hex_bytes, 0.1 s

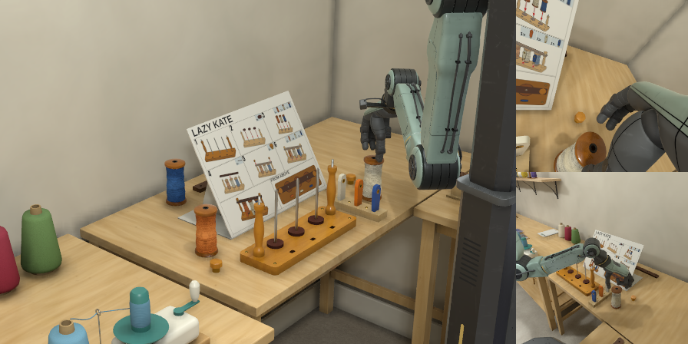R 326 867 2189, 0 100 0, -18 0 98, 68, tips 19 13 149, 31 100 150, 8 100 150, -14 49 80. Base. Camera 1013, 0 39 92, 100 -1 0

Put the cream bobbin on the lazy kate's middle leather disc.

7FE800820800800800690800800800800800800800800800800800800800800800
